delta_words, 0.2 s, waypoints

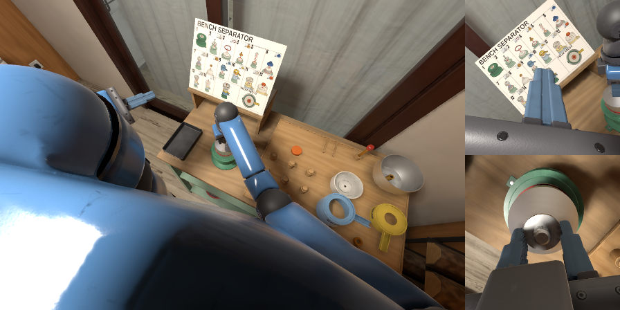R -32 697 424, -5 98 17, 95 0 31, 40. L -235 398 383, 71 21 67, 40 67 -63, 0. Base. Camera 882, 0 90 44, 100 0 0

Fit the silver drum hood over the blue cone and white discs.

R right 0 tipaway 0 open 16 L right 0 open 1 B500500500
